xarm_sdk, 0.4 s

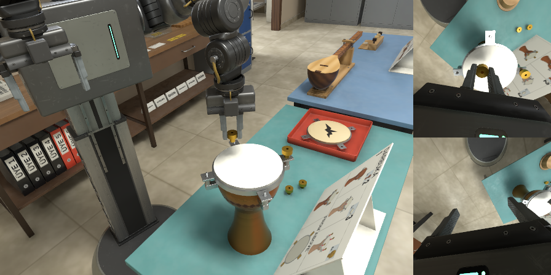R 360 -144 545, 0 0 -100, 0 100 0, 110. L 514 184 362, 0 0 -100, 62 79 0, 25. Base. Camera 989 -205 780, -69 45 -57, 60 79 -10
right.set_servo_cartesian([360.0, -143.5, 545.0, 179.9, 0.1, 180.0])
right.set_gripper_position(850)
left.set_servo_cartesian([514.4, 184.4, 362.0, -179.9, -0.3, 142.0])
left.set_gripper_position(196)
base.move(0.0, 0.0, 0.0)

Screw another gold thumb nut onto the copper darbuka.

right.set_servo_cartesian([360.0, -142.8, 544.8, 179.9, 0.1, 180.0])
left.set_servo_cartesian([523.1, 92.2, 355.0, -180.1, -0.1, 153.4])
left.set_gripper_position(157)
